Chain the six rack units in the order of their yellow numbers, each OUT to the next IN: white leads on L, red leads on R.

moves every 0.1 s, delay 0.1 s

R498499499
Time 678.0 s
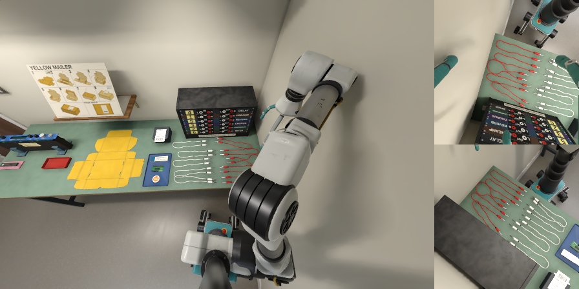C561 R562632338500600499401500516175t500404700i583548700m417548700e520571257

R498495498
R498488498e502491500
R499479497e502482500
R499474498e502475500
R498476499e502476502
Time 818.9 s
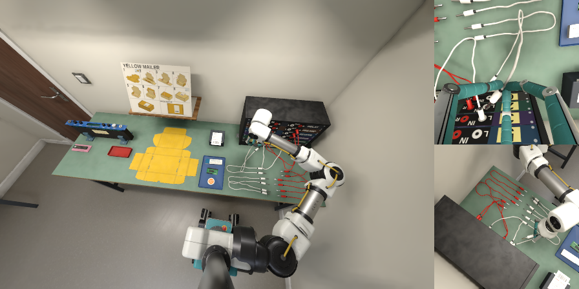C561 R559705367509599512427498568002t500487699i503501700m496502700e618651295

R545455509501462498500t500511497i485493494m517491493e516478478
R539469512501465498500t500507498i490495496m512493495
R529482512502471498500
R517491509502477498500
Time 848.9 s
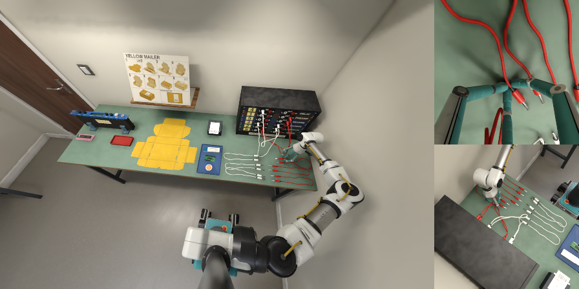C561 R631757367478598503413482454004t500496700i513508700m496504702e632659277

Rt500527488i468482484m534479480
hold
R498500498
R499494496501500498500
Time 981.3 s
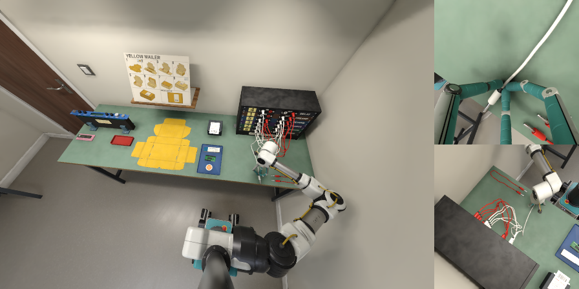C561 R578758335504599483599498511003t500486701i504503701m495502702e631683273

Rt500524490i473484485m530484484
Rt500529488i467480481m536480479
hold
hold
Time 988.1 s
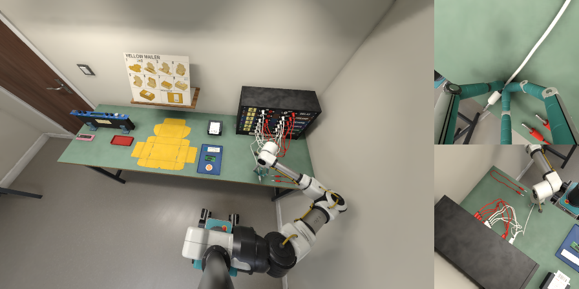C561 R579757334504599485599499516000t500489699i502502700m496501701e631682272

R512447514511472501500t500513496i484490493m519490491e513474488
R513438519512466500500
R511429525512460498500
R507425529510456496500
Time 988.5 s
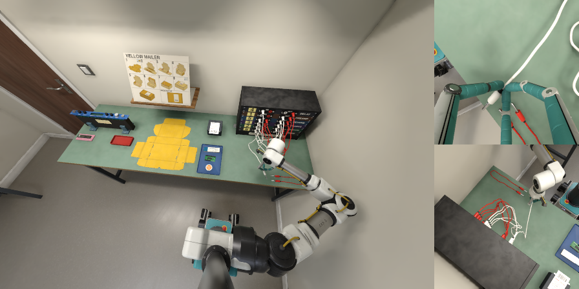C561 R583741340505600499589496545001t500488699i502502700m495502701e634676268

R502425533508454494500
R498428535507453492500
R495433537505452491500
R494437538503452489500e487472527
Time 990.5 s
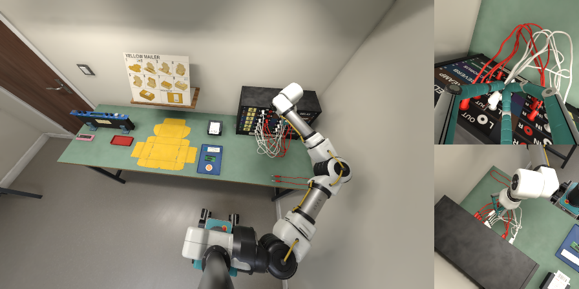C561 R610684392532594515406529518000t500489699i502502700m495502701e614640296

R503498503495489496500t500516494i481488490m523487488
Rt500513496i484490493m520489491
hold
hold
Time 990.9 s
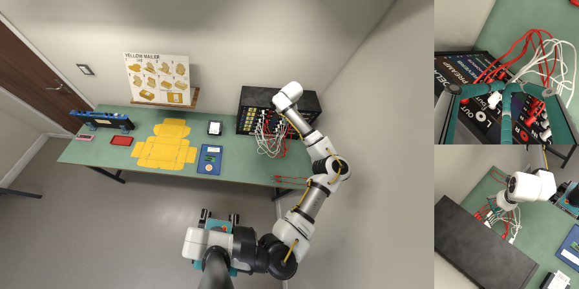C561 R612684393534593513406534505000t500489699i502503700m495502702e612638297

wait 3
R498498499
hold
hold
R499498501501494500500
R500497504501490500500
R501498506501490500500
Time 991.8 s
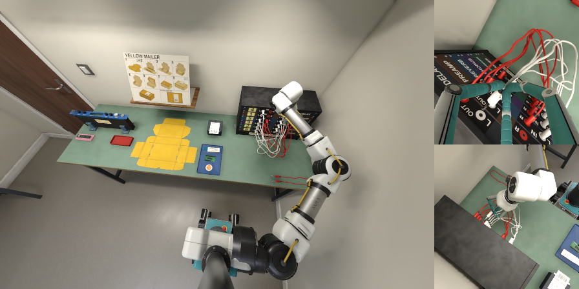C561 R611684393534593514406534504001t500489700i502503700m495503702e612638297

R501498508
R500499510
R499498510
R499498507
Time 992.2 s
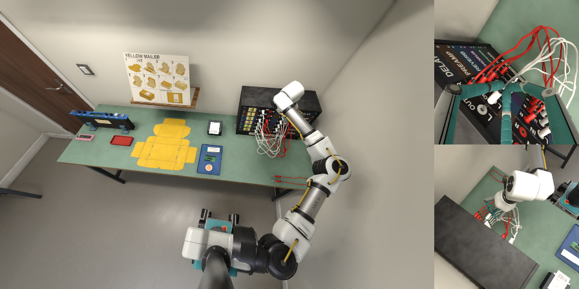C561 R612683397533593518406534496001t500489700i502503700m495503702e612638297

hold
hold
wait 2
R500499503
R501500507502499500500
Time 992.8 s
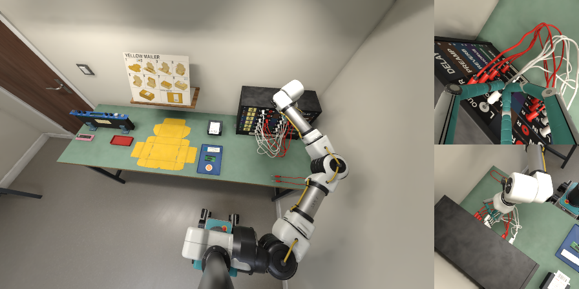C561 R612683398533593518406534496001t500489700i502503700m495503702e611638299

R501501507507498500500
R501501505514496500500
R501501500523495501500t500516494i481488490m523487488
R501501496529493501500t500518493i478486488m526485486
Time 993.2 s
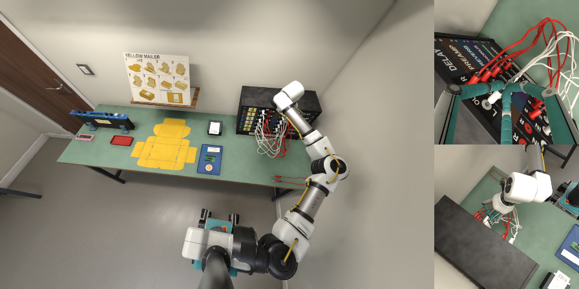C561 R613684401533592523406534496001t500489700i502503700m495503702e613640297

R500501494533492501500t500520492i475484486m529483484e553526440
R499503494535492500500t500523491i472483485m532481482
R498504494536492500500t500525490i469481483m535479480
R498504495536491500500t500526489i468480481m536478478
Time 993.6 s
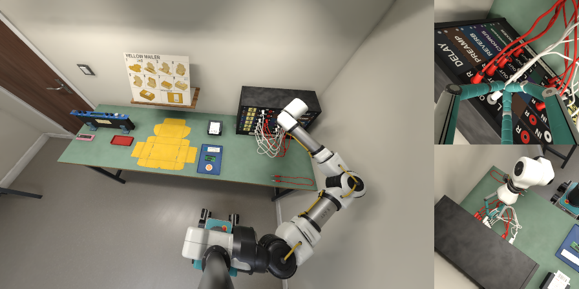C561 R614685402530582549406535500000t500490699i502503700m496504702e629648282

R498505496536491499500t500521492i474483486m530482483
R498504497535491499500t500515495i480487491m523485488
R497504498530492498500t500510497i487490494m516489492
R497503499525493498500t500508498i489492496m514490494
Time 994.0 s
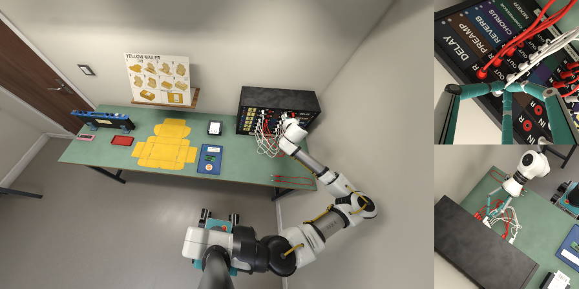C560 R614685403525553581406534507000t500490699i502503700m496504702e638659265

R497503500521494498500i489492495m514490493
R497503501520494498500t500510497i487491494m516489492
R498503501521494498500
R499504502521494498500t500508497i489492495m514491493
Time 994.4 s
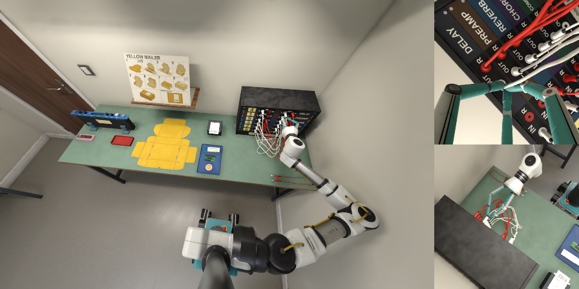C560 R613685403521531593407534510001t500489699i503503700m495504702e641667256

R498504504516495498500
R498502507t500508498
R498500510
R499498514
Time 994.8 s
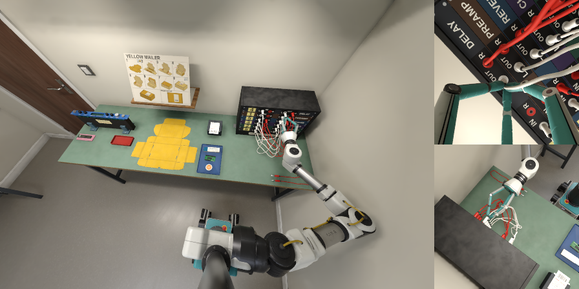C560 R612686403517514598407534511000t500489699i502502700m496503701e641673253

R500498516501500500500t500509498i488492495m515491493
R500498518i489493496m515491494
R500498515
R500497515i488492495m516491493
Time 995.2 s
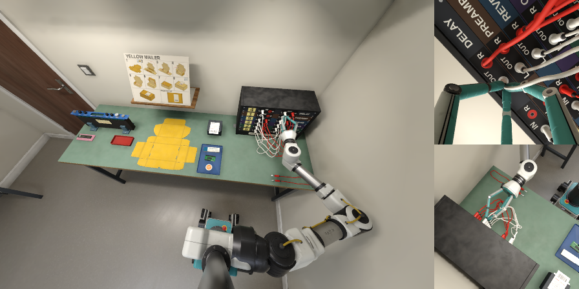C560 R613686406516512598407535511001t500489699i503503700m495503702e640674255

Rt500510497i487491494m517490492
Rt500512497i485490493m518489492
Rt500513496i482489492m519489492
Rt500514495i480488491m520488491
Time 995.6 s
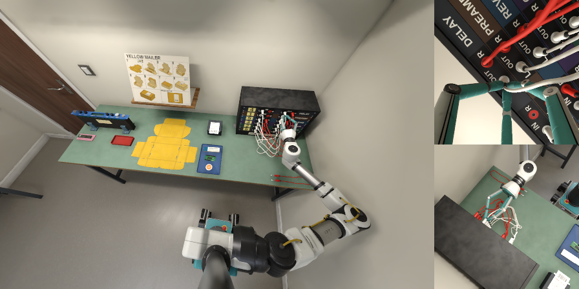C560 R613685408516511598407535511002t500488699i505503700m496503701e640674257

Rt500516495i479488491m521487490
Rt500517494i477487489m522486489
R500499506t500515495i480488491m520488490
R499499499t500508498i491494495m509494495
R497498493500502500500t500501500i503501498m496501498e503495494
R493497486499506500500t500498500i507504499m492504499
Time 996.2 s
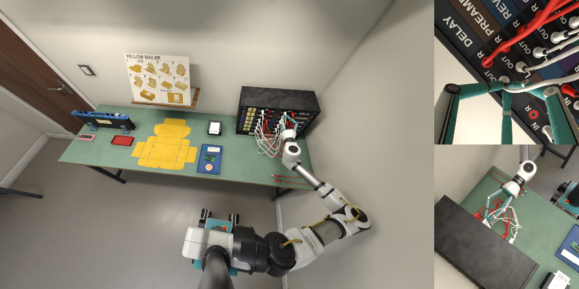C560 R613685407516512598407534511002t500488699i505503700m496503700e640674256

R487492481498512499500t500498500i508504500
R479487477497518498500t500498500i505503501
R473482477492519498500t500499500
R468481477483515499500
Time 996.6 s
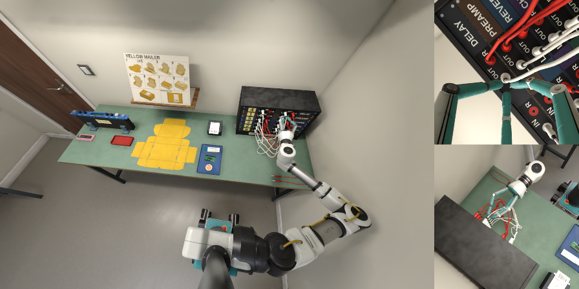C561 R610683401529513595409536522015t500486699i512507699m488507700e639673256

R462484470474510501500t500501500
R456493459467505502500
R454507448463502503500e491473526
R458522441462500504500e495477516
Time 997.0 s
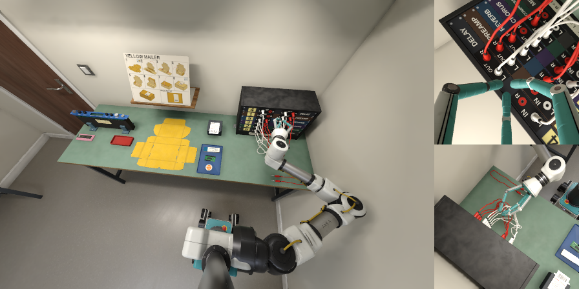C561 R601680393538533586411540524015t500486699i512507699m488507700e636669267

R467536437463499505500e499483506
R478546436466498506500
R488553437468496507500
R496558439471495508500
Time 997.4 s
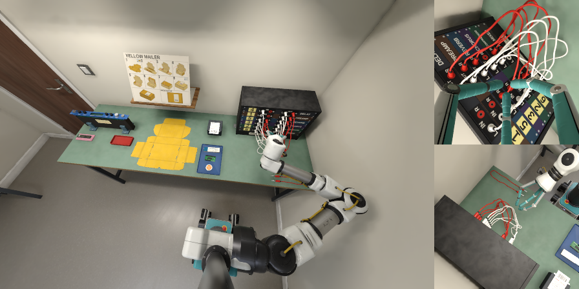C561 R590694370534568564409541505015t500487699i512507699m488507700e635662271

R503561441473494509500
R510562443474494509500
R517564446476493510500
R523565450477492511500
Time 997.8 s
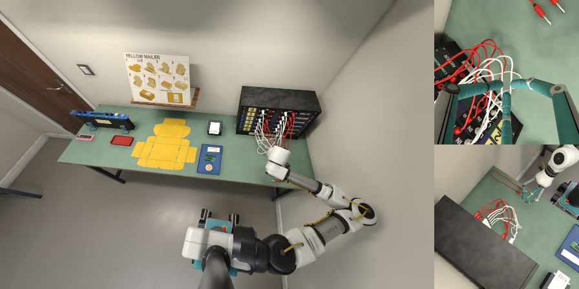C561 R590715351524587543406531488015t500487699i512507699m488507700e639664261

R530564454478491513500
R538563459479490515500
R543556468481490516500
R547547479484490517500
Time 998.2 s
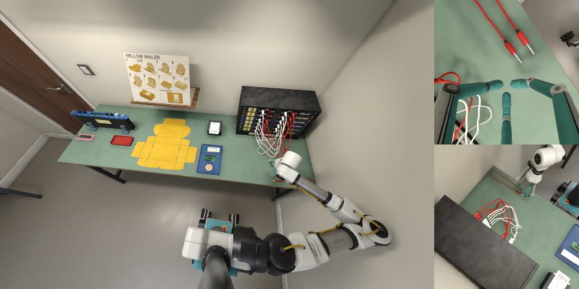C561 R599737335507597522405513473015t500487699i512507699m488507700e644665245

R544535491487490516500
R536524500489490515500
R524514504492492512500e499499508
R512507503
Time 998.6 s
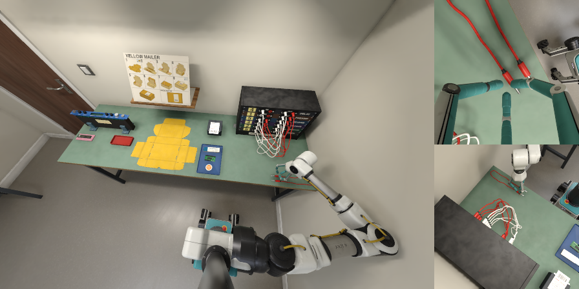C561 R611748331488599507408491462015t500487699i512507699m488507700e644664238

hold
hold
hold
hold
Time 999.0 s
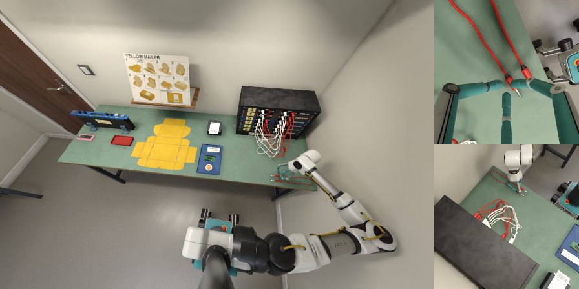C561 R613750331483599504409486460015t500487699i512507699m488507700e644664240

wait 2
Rt500505500i507504500m504498500
hold
Rm504498500
hold
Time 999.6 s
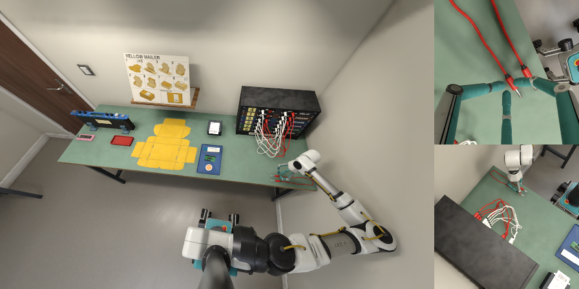C561 R613750331483599504409486460014t500491699i518510700m491505700e644664240

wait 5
R502504499
R505510499500499500500
R507516499
R507519499
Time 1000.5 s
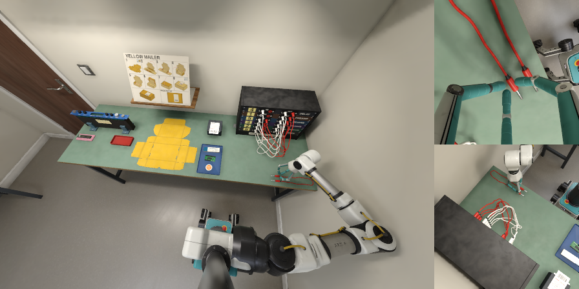C561 R613751331483599503410486460014t500492699i519511700m493504699e644664240

R505518500
R502515499
R500509499
hold
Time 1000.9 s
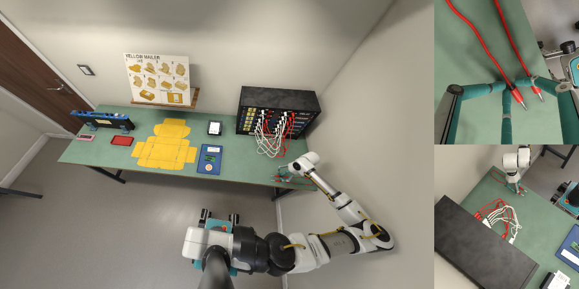C561 R615757331483599503410486459014t500492699i519511700m493504699e644666240

R499502499t500498501
hold
Rt500496502
Rt500495502i501498500
Rt500504500i496497500m504497500
R499502498
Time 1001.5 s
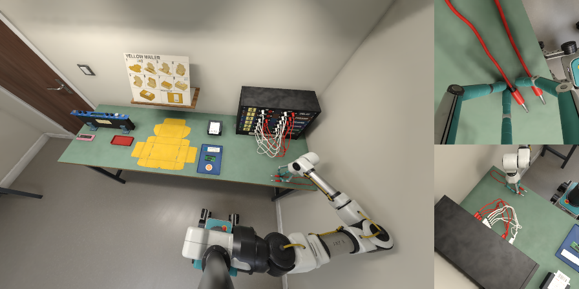C561 R616758332484599503410486459013t500493699i519512699m493504699e644666241

Rm504497500
Rt500504500i496497500
R497502497t500503500i496497500m503498499
Ri496497500
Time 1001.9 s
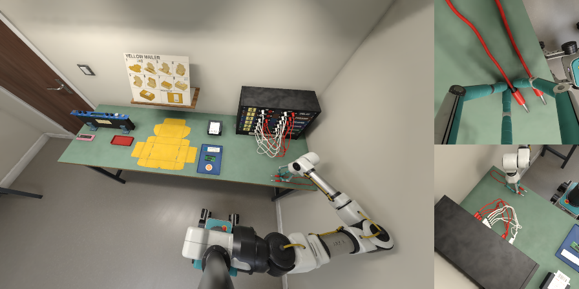C561 R616758332484599504410487459007t500495699i515509699m495503700e644666241

Rt500505500i496498500m506496499
Ri496497500
Rt500506500i495497500
Rt500507499i494497499
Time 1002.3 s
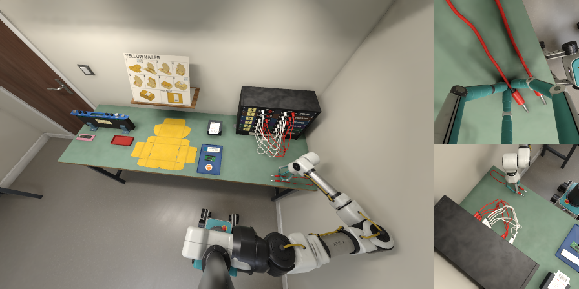C561 R616758332484599504410487459004t500495700i512507700m495503701e644666240

Rt500508497i491495497m511493495
Rt500518492i480488490m523486488
Rt500526488i469482484m533480481
Rt500528487i467481483m535479479
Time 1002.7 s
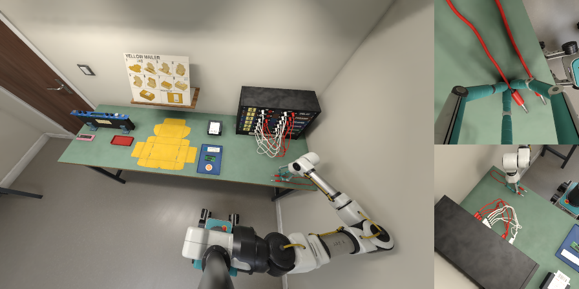C561 R616758332484599504410487459002t500496700i511507700m496503701e644666240

Ri468481483
hold
hold
R500498498499504499500t500526488
R502493497499509498500
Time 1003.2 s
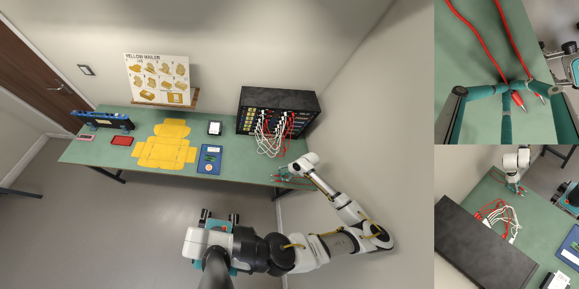C561 R616758332484599504410487459000t500497699i509506699m496502701e644666240

R508484497498516495500
R515472498498523493500t500523490i473484487m532482483
R523460501499531490500t500516494i482489492m523487489
R532451507500537489500t500513495i485491494m519489491
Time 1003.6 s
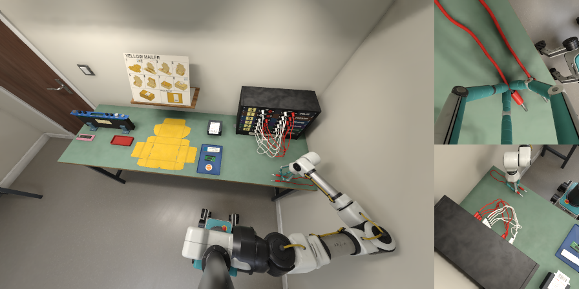C561 R618755331488599504405490472000t500497699i509506699m496502701e644665239

R541448519501541489500
R546448533503543491500
R546454548504543495500e495495534
R543460559505542498500
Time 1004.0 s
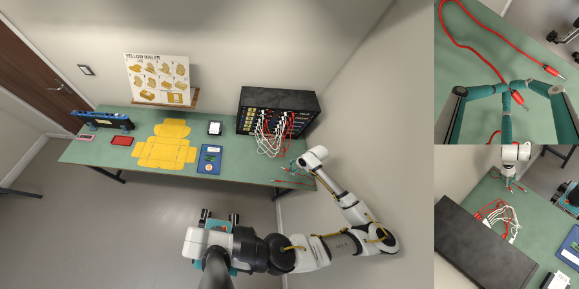C560 R631740336502600507401501514000t500497700i510506700m495503701e644663240

R535465568506540503500
R526468574507538506500t500515494i483490493m521488490
R513470578507537511500t500517493i480488491m524486488
R501472579507536515500t500520492i477486489m527485486
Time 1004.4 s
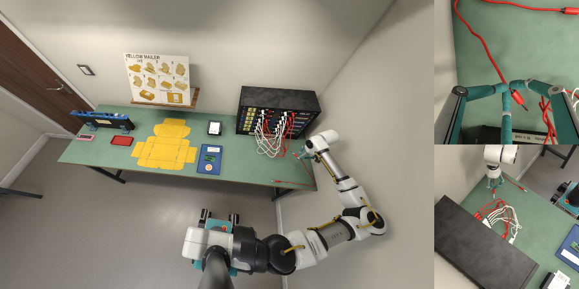C561 R644728356504599511417497556000t500497700i510506700m495503701e640661256

R487474575506533519500t500522490i474485487m530483484
R476477568505531521500t500524489i471483486m533481482
R466483552503527522500t500526487i469481483m536479479e469496547
R460489536502523522500e479497529
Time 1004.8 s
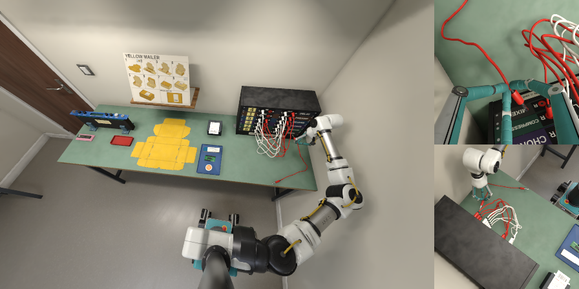C561 R643721378493598517442482579000t500497700i509506700m496503701e630661278

R463495520501518519500t500526488e489502513
R469497510501513515500t500523490i473484487m532482483
R479498504t500516494i482489492m523487489
R488499501501504505500t500513495i485491494m519489491
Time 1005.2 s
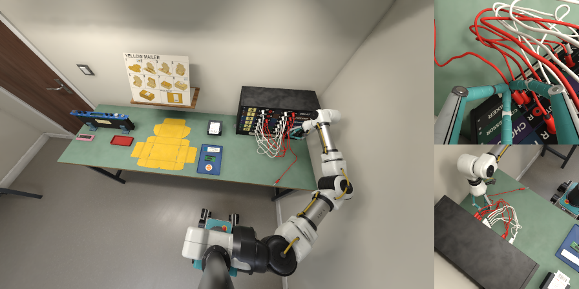C561 R630717391474594523471470591000t500498699i509506699m496503701e626660285

hold
hold
hold
hold
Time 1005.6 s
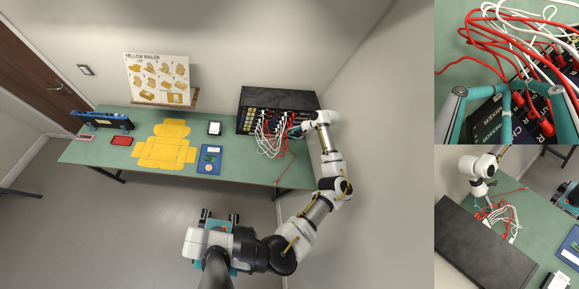C561 R627717392471592525475468591000t500497700i510506700m495503701e627661284

hold
hold
R496498502501499499500
R495498505502499499500
R495498508
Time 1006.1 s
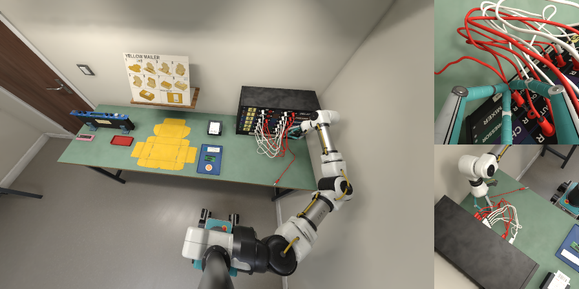C561 R627717392471592525475467591000t500497700i510506700m495503701e626661284

R497498510
R499497510t500516494i482489492m523487489
R499497510t500518492i479487490m526485487
R500497507500500500500t500521491i476486488m529484485
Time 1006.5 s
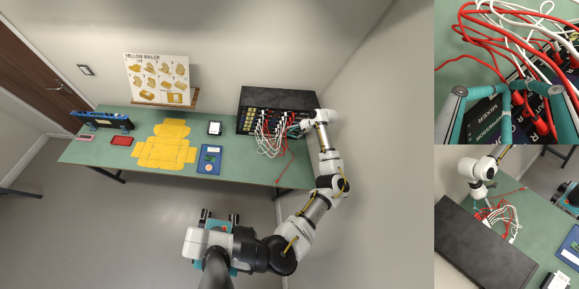C561 R626717395471592526474466591000t500497700i510506700m495502701e624661286

Rt500523490i473484487m532482483
Rt500525488i470482484m534480480
Rt500526487i469481483m536480479
hold
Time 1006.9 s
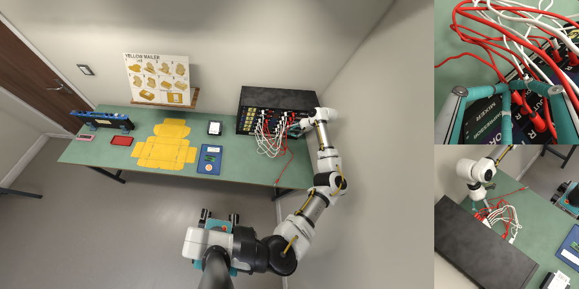C561 R627717397471592526474466590000t500497699i509506699m495502701e622661289

Rt500526488
R499498501500500500500
R501498506500498500500
R501499509503499498500
